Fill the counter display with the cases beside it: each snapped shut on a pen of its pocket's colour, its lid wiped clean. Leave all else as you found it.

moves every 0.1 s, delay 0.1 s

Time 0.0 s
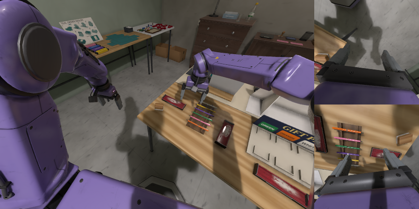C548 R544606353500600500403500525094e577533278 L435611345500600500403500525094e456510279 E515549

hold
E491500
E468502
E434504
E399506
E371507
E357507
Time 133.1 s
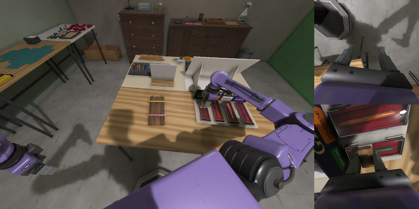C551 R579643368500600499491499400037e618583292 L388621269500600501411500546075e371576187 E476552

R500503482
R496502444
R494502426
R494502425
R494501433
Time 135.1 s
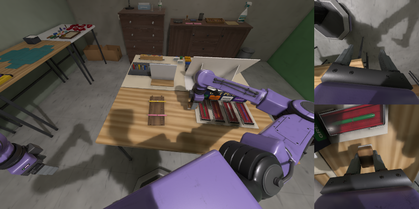C551 R553635356500600500491500400037e615575299 L388621269500600500411500546075e371576187 E476552

R434501490500492500500
R426502489500491500500
R422501489500491501500
R422502488500490501500
R422502488500490501500
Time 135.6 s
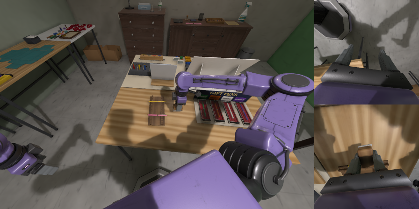C551 R526636352501600500502500400037e601561314 L388621269500600500411500546075e371576187 E476552

R422502488500490501500e433478534
R421502488500491501500e432486529
R421501488500491501500e431493524
R422501488501491501500e429498519
R422502488501490501500
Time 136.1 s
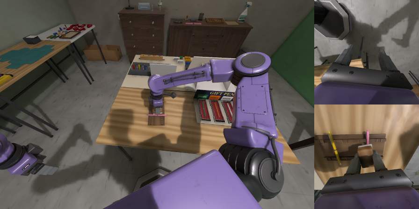C551 R490637346501600500518500402037e566551330 L388621269500600500411500546075e371576187 E476552

R422502488500490501500
R422502488500490501500e429509503
R421501489500490501500e429512497
R421501489501490501500e430517492
R421501489501490501500e429520486
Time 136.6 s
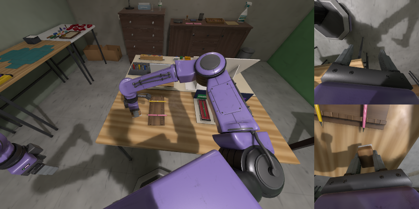C551 R461637342501600500530500405037e542554332 L388621269500600500411500546075e371576187 E476552

R424502489501491501500
R433506489500492501500
R445511492500493501500
R463519495
R480525498
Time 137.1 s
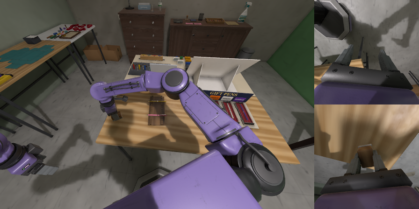C551 R432640337501600500542500409037e514563324 L388621269500600500411500545075e371576187 E476552

R492528499
R498526500
R499517500
R500509500
hold
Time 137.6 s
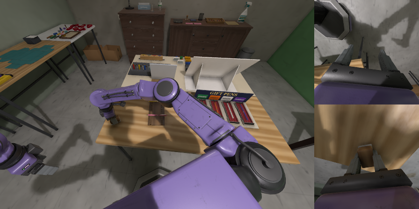C551 R429650337501600500543500410037e507570320 L388621269500600500411500546075e371576187 E476552

hold
hold
R501500500500500500528
hold
hold
hold
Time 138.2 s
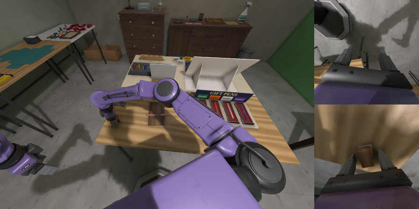C551 R429650337500600500543500410065e507570320 L388621269500600500411500546075e371576187 E476552

R500489501e504498502
R501470500
R509450499
R523437496
R533438494e539455514
R534448494
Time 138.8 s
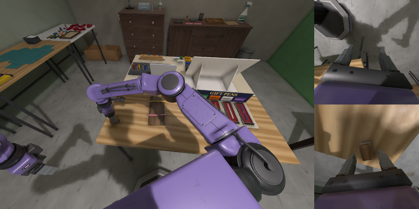C551 R431637336500600501543501410065e512562322 L388622269500600500411500546075e371576187 E476552

R527466495
R515482497
hold
hold
hold
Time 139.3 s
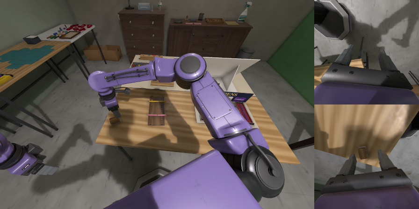C551 R441623335500600501543501410065e523551325 L388621269500600500411500545075e371576187 E476552

hold
hold
hold
hold
hold
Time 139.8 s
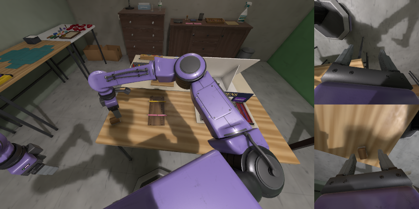C551 R441623335501600500543500410065e523551325 L388621269500600500411500546075e371576187 E476552

hold
hold
hold
hold
hold
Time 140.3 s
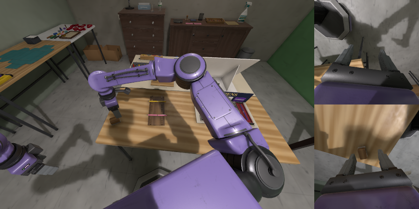C551 R441623335501600500543500410065e523551325 L388621269500600500411500546075e371576187 E476552

done
